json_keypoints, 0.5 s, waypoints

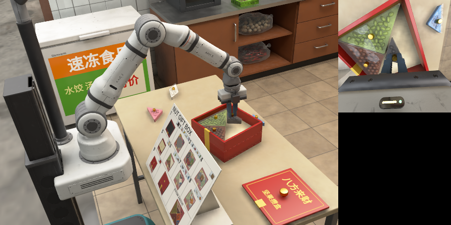R 639 -41 132, 1 0 -100, 100 -9 1, 12. Base. Camera 42 -1162 983, 23 81 -55, 94 -33 -9
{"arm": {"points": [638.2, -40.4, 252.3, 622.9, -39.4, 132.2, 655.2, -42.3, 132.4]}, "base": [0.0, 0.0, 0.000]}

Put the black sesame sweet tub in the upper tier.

{"arm": {"points": [637.4, -38.8, 224.6, 627.4, -38.7, 104.6, 647.4, -40.6, 104.6]}, "base": [1.1, 0.0, 0.000]}
